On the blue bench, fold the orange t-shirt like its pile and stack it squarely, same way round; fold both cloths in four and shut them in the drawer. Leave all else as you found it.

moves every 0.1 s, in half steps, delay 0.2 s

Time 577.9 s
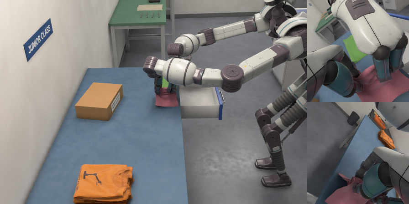C529 R522743715481598500490498400000t521547653i529567654m505563656e591702836 L501741718500600501490501401000t521454654i530436655m505440654e598694655

R502478500 L500476500
R504462500 L502462500e496478494
R508454502 L506458500
R514454502 L514456502
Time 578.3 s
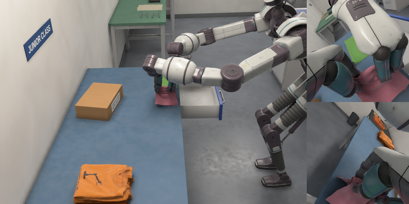C529 R522740716482598499490498400000t521547653i529567654m505563656e591701836 L501738718500600501490501401000t521454654i530436655m505440654e598693654

R526464504500498498500 L524462502500498500500
R538474506 L536474504
R544482508500498500500e502490528 L544484504500498500500
R548490510502498500500 L548490506500498498500
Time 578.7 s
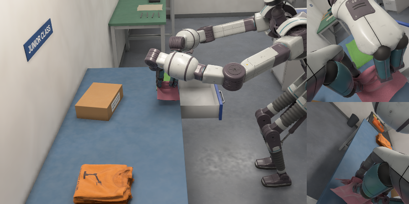C529 R526731716482598499491497400000t521547653i529567654m505563656e590698838 L505730718499600500491500400000t521454654i530436655m505440654e599690651

R548494512 L548492506e528502462
R550496510500496498500 L548496508500498498500
R550498510 L550500508500496500500
R548502512 L548502508
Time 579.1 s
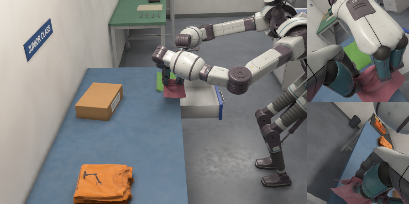C529 R536729718481598499493498400000t521547653i529567654m505563656e591696844 L515727720500600500492500400000t521454654i530436655m505440654e605691643

R548504514500498498500 L548504508502498498500
R548506516 L548504514502498498500
R548506518500498498500 L546508516e524504474
R546508520500498500500 L546510518
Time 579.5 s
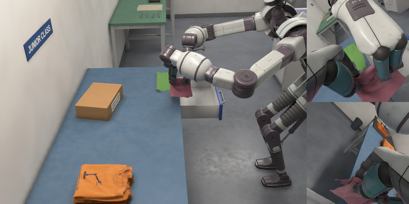C529 R548729721482598499495498400000t521547653i529567654m505563656e594699851 L527728722499600500494500400000t521454654i530436655m505440654e612693634

R544508520500498500500 L546508516500498498500
R546510520e512504528 L546510518
R544512520500498498500e514504530 L544512518502498500500
R544516520 L544516520502498500500
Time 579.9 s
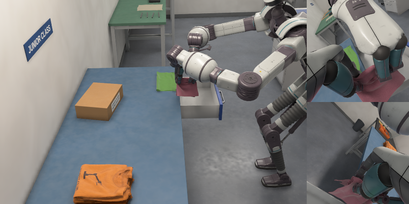C529 R557731725481598498496498400000t521547653i529567654m505563656e597701857 L536729725500600500495500400000t521454654i530436655m505440654e616694630

R542520522502498498500 L542520518
R540524522 L540524518500498498500
R538526520 L538526518
R536530520500498500500 L536530518
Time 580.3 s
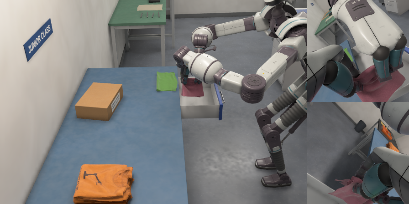C529 R565734728482598498497498400000t521547653i529567654m505563656e599703862 L544733729499600500496500400000t521454654i530436655m505440654e619695627

R532532518 L532534518
R528538518 L528540516500498500500
R522542516 L522542514e512514494
R512546512 L514546510e508512498
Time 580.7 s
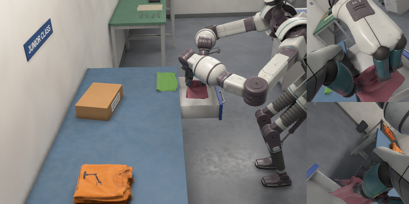C529 R573742733481598498498498400000t521547653i529567654m505563656e605708868 L552740733500600500497500400000t521454654i530436655m505440654e623699625

R506550510500498498500 L506548508e504516502
R500550506 L500550506e504520504
R500550504 L500552504e504520506
R500544504 L500546504
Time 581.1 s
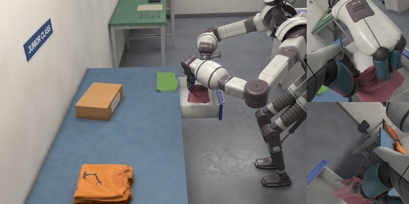C529 R575751735482598498499498400000t521547653i529567654m505563656e607712870 L554749735500600500498500400000t521454654i530436655m505440654e624702625

R500538504 L500538502
R500530502 L500528502
R500520500 L500520500
R500510500 L500510500
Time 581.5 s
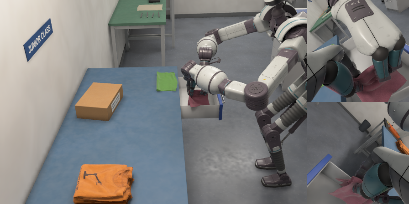C529 R575760735482598498499498400000t521547653i529567654m505563656e610716871 L554758735500600500498500400000t521454654i530436655m505440654e625706626

hold
hold
hold
hold
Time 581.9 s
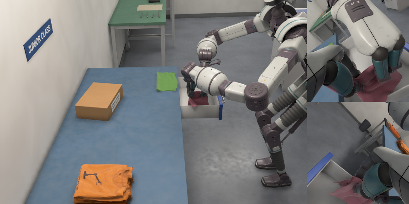C529 R575762735482598498499498400000t521547653i529567654m505563656e611717871 L554760735500600500498500400000t521454654i530436655m505440654e625707626

hold
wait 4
R500508500496500500500 L500506502496500500500
R500518502492500500500 L500516502492500500500
R500530506486500500500e526522524 L500528504486500500500
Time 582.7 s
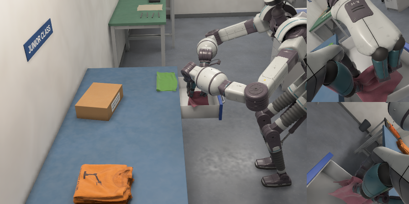C529 R575762735482598497499497400000t521547653i529568654m505563656e611718871 L554760735500600499498499400000t521454654i530436655m505440654e625707626

R498536506480500500500e534526530 L500536504480500500500
R500540506478500500500 L500540506478500500500
R500540508478500500500 L500540508478500500500
R500540512478500500500 L500540510478500500500
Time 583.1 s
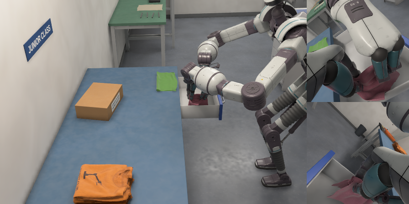C529 R575769736482597485499485401000t521547653i529568654m505563656e618723876 L554767736500599487498487401000t521454654i530436655m505440654e621707630

R500540516480500500500 L500536516480500500500
R500536524482502500500 L500532524482500500500e470500534
R500530528484500500500 L500528530484500500500
R500522534488500502500 L500520534490500502500
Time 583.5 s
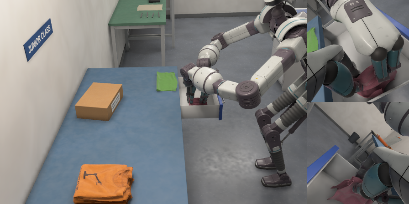C529 R575776738482595473499472404000t521547653i529568654m505563656e625728881 L554774738500597474498474403000t521454654i530436655m505440654e617709635

R500518536 L500516536494500502500
R500512538496500500500 L500512538
R500508538 L500508538498500500500
R500506536e516488528 L500506536
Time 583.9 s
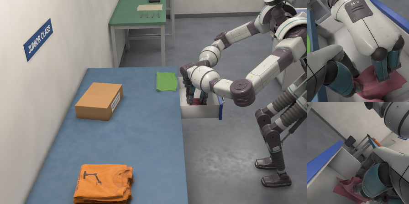C529 R575780745481592466499466406000t521547653i529568654m505563656e632729887 L554779745499595468498468405000t521454654i530436655m505440654e612710643

R500504532498500500500e512488524 L500504530498500500500
R498502524 L500502522
R500500516 L500500516
R500500508 L500500508
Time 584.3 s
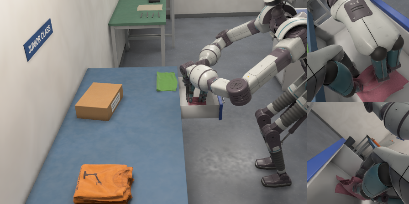C529 R575782752481592465499464407000t521547653i529568654m505563656e636727893 L555780752500594466498466406000t521454654i530436655m505440654e608712649

hold
hold
hold
R500488498502500500500 L500488498502500500500
R500474496506500500500 L500474496504500500500e502484488
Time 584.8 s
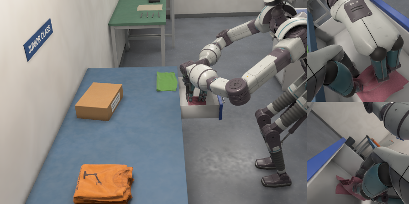C529 R575782753481592465499464407000t521547653i529568654m505563656e637726894 L555780753499594466498466406000t521454654i530436655m505440654e607712650

R502458492508500500500 L498456492508500500500
R502448486510500500500 L498448486510500500500
R502444482512500498500 L500446482512500500500
R500444480512500500500 L500446480512500500500
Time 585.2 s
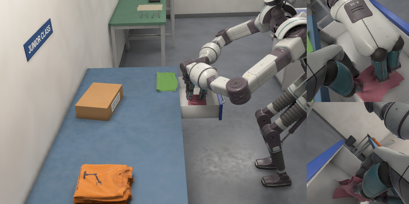C529 R575777753481593468499467406000t521547653i529568654m505563656e635724894 L554775753499595469498469405000t521454654i530436655m505440654e608709648

R500446478510500500500 L500446476510500500500
R502448474510500500500 L500448474508500500500
R500448470510500500500 L500450470508500498500e514474468
R502452466508500500500 L500452466510500498500
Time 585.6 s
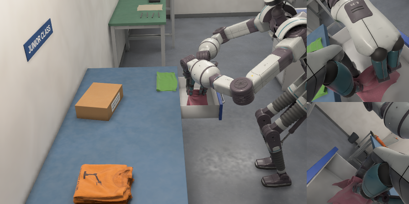C529 R575765749482595475499474403000t521547653i529568654m505563656e628719891 L555763749499597477498477403000t521454654i530436655m505440654e611706641

R500456460510500500500e454478462 L498456460510500500500
R502462456510500498500e452478454 L498462454510500500500
R500470450510500500500e451484446 L498470450510500500500
R499478446510500500500e455490442 L499478446508500498500
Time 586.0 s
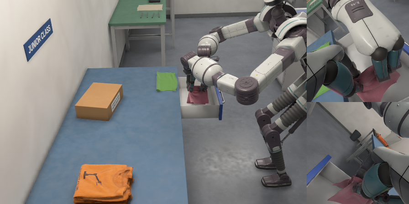C529 R575755742482596481499481402000t521547653i529568654m505563656e619716884 L555753742499599484498484401000t521454654i530436655m505440654e615702634

R501484442508500500500e457492438 L499486442508500498500
R501486440508500500500 L497488440508500500500
R501490440508500500500 L499492440508500500500
R501494442508500500500 L499492442506500500500
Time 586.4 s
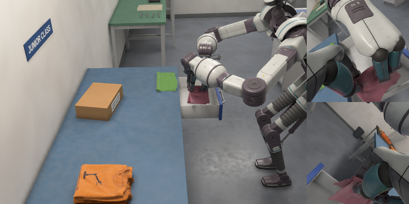C529 R575750730482598489499488401000t521547653i529568654m505563656e607712869 L554748730499600491498491400000t521454654i530436655m505440654e624699623

R501500442506500500500 L499500442506500500500
R499504442506500502500 L497504442506500500500
R499510442506502502500 L499512442506500498500
R501518446504500500500 L497518446
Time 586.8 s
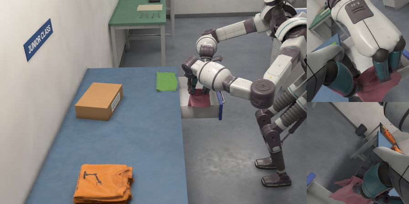C529 R575749719483598493499493400000t521547653i529567654m505563656e602712859 L554747719499600496498496400000t521454654i530436655m505440654e630699618

R500534466498500500500 L500534464498500500500e516498488
R500548486492500500500e514530500 L500546486492500500500
R500552502488500500500 L500548502490500500500
R498544508488500500500 L498544506490500500500
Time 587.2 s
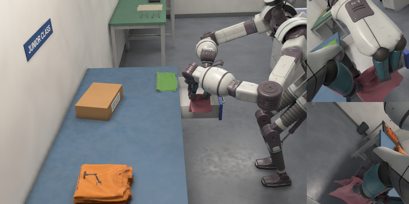C529 R575754708482598496499495400000t521547653i529567654m505563656e599716848 L554752708500600497498497400000t521454654i530436655m505440654e636699614

R500538506492500500500 L500534504492500500500
R500526502494500502500 L500522502494500500500
R502514502 L502512500
hold
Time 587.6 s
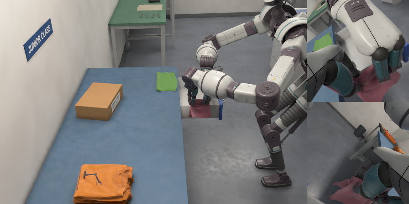C529 R575762708482598489499489401000t521547653i529567654m505563656e603721851 L554761709500600491498491400000t521454654i530436655m505440654e635701616

hold
hold
hold
hold
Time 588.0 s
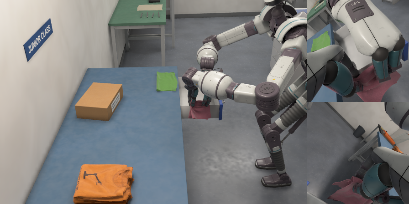C529 R575763709482598488499488401000t521547653i529567654m505563656e604722852 L554762709500600490498490401000t521454654i530436655m505440654e635701616

hold
hold
hold
hold
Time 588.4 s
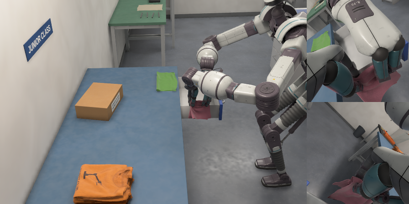C529 R575763709482598488499488401000t521547653i529567654m505563656e604722852 L554762709500600490498490400000t521454654i530436655m505440654e635701616

hold
hold
hold
R500500508498500498500 L498500508498500500500
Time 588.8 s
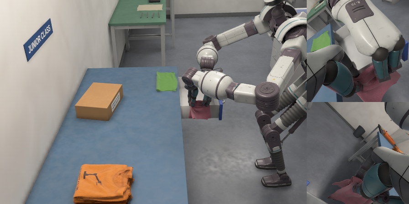C529 R575763709482598488499488401000t521547653i529567654m505563656e604722852 L554762709500600490498490400000t521454654i530436655m505440654e635701616

R500500516494500498500 L498500516494500500500
R500500528492500500500 L500500528492500500500
R500502536490500500500 L500500536490500500500
R498502538488500500500 L498500538488500500500
R500502538488500500500 L500502538488500500500
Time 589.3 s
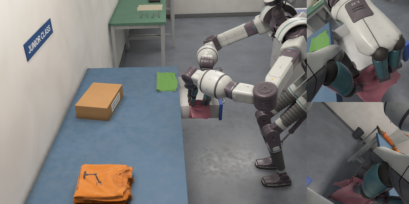C529 R575764711482597485499484401000t521547653i529568654m505563656e606723856 L554762712500599487498487401000t521454654i530436655m505440654e632702618

R500504538488500500500 L500504538488500500500
R500504538488500500500e526500550 L500502538488500502500
R500506538490500500500 L500504538488500502500e468496526
R500506536490500500500 L500506536490500500500
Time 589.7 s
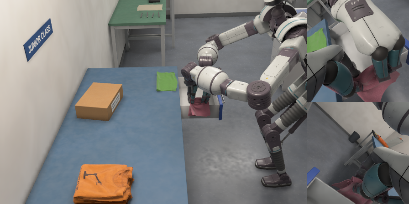C529 R575764720482595475499475403000t521547653i529568654m505563656e614725869 L554762720500597478498478403000t521454654i530436655m505440654e624703625

R500510536492500498500 L498508536492500500500
R498514536492500498500 L500514534492500500500
R500518534492500500500 L500516534492500500500
R500520532492500500500 L500518532492500500500
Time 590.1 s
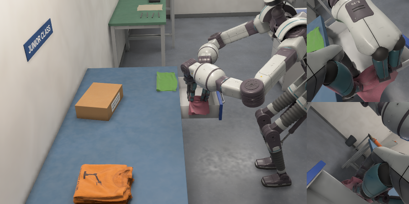C529 R575765728482593469499469405000t521547653i529568654m505563656e619725877 L554764728499596471499471404000t521454654i530436655m505440654e618703631

R500522528494500500500 L500522528
R500526524 L500526522
R500532518 L500530518
R500532516 L500532516
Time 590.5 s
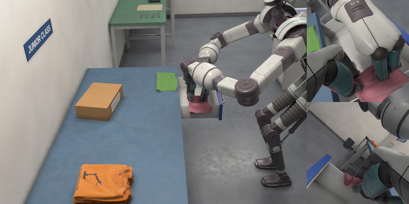C529 R575769733481592465500464407000t521547653i529568654m505563656e624726882 L554767733499594466499466406000t521454654i530436655m505440654e615705635

R500532514 L500532514
R500532514 L500532516
R500532516 L500532516e494508514
R500532520 L500532518
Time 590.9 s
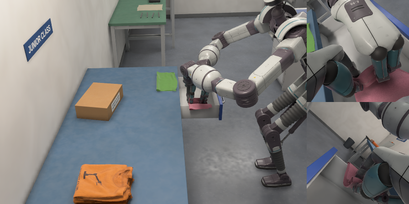C529 R575776737481592465500464407000t521547653i529568654m505563656e627727884 L554774737499594467499467406000t521454654i530436655m505440654e614709639

R498528522 L500526520
R500526524502500500500 L502526524502502500500
R500522526504500500500 L500522526
R500522528e506492516 L500522526504500502500
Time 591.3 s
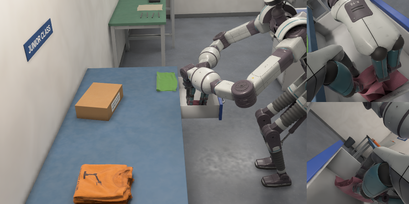C529 R575782741482592465499464407000t521547653i529568654m505563656e630728886 L554780741500594466499466406000t521454654i530436655m505440654e613711642

R500518526504500500500 L500518526
R500514524 L500514524504500500500
R500510516 L500508518
R500508514 L500508512
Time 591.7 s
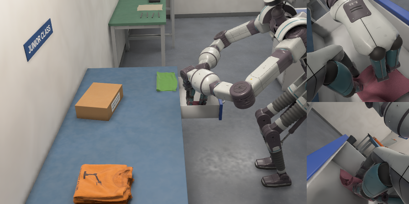C529 R575787746482593467499466406000t521547653i529568654m505563656e631727889 L555785746499595468498468405000t521454654i530436655m505440654e612715645

hold
hold
hold
hold
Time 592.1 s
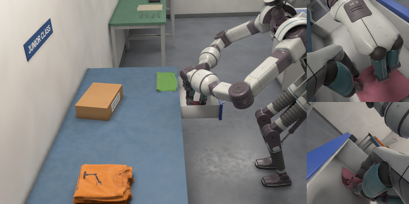C529 R575788749481593467500467406000t521547653i529568654m505563656e633727891 L555787749499595470498470405000t521454654i530436655m505440654e611716647

hold
R500504504502500500500 L500502504
R500506508 L500504508502500500500
R500508512504502500500 L500508512504500500500
R500510516504502500500 L500510516504500500500
R500510518504500500500 L500510518504500500500
